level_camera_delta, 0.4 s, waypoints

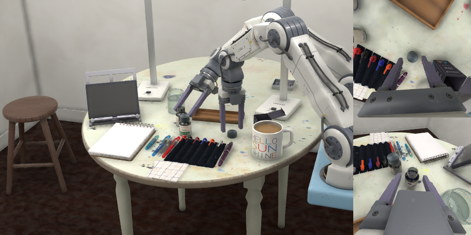R -14 820 1757, -58 57 -58, -70 0 71, 60. L 145 835 1644, 0 100 0, 95 0 30, 52. Camera 873, -2 43 90, 100 5 0

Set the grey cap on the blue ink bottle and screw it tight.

R487526487500500500500 L500516500
